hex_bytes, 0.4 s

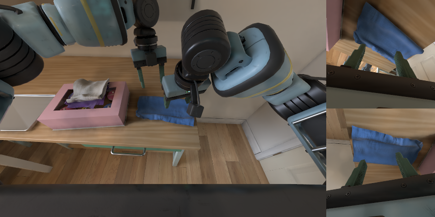R 48 277 244, -8 96 26, -96 0 -29, 66. L -41 275 345, 7 98 -21, 95 0 30, 66. Base. Head 0 52. Camera 401, 0 79 62, 100 0 0

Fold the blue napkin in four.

86B7778277728A556665B794725862785898554660800800800800800
